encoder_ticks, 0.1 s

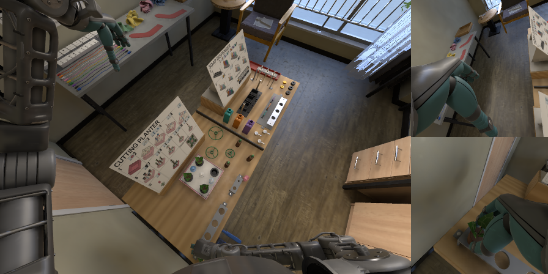R joints -12 35 -84 114 -14 -38 36, -13 55 64, -26 15 -95, 50 87 0, 27, tips 15 24 124, 24 65 125, 6 66 125, -10 41 64. L joints 79 26 -43 77 50 -94 22, 680 185 600, 0 0 -100, -98 18 0, 96, tips 15 12 123, 21 -106 124, 4 -106 125, -13 -107 122. Torso joints 553. Base. Head -10 66. Camera 219 -10 894, 40 -7 -91, -17 -99 0
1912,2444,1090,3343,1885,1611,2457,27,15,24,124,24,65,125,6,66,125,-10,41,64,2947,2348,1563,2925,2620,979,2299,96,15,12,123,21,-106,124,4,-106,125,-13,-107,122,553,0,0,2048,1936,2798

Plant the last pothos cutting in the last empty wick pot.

1918,2458,1075,3400,1883,1566,2459,12,16,37,121,23,58,123,6,59,123,-10,41,61,2946,2349,1563,2926,2620,979,2299,96,15,12,123,21,-106,124,4,-106,125,-13,-107,122,553,0,0,2048,1938,2797
